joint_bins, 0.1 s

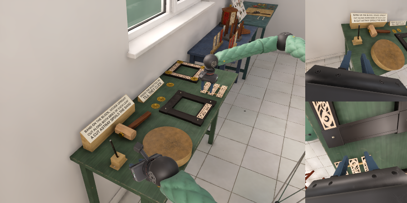R joints 82 58 -93 105 -97 81 -42, 750 -344 838, 0 0 -100, 100 -1 0, 48. L joints 36 90 -42 116 -94 33 2, 728 527 994, 71 -34 -61, -43 -90 0, 30. Torso joints 627. Base. Camera 376 1005 1688, 42 -71 -57, -86 -50 -1

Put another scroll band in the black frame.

130 131 125 122 130 126 119 112 128 128 128 128 128 128 128 69 128 128 128 128
